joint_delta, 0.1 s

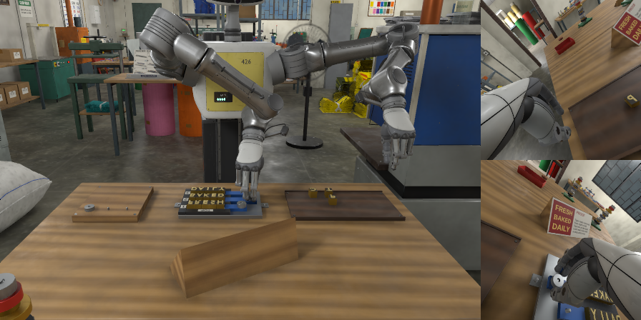R joints 105 26 -109 102 -114 75 -52, 561 -9 42, 2 -1 -100, 92 -40 2, 30, tips 15 27 134, 26 74 135, 7 74 135, -11 44 71. L joints 81 91 -97 126 51 -43 68, 604 372 132, 0 -1 -100, -100 9 0, 14, tips 15 -29 134, 16 -73 136, 7 -47 80, -11 -43 71. Torso joints 655. Base. Camera 1478 -184 478, -93 14 -34, 15 99 0

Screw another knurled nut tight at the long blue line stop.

R515568469576377328337501t500501500i500500499m500500500r500500500 L501500500500501499499500t500500500i500500500m500500500r500500500 T499 B500500500
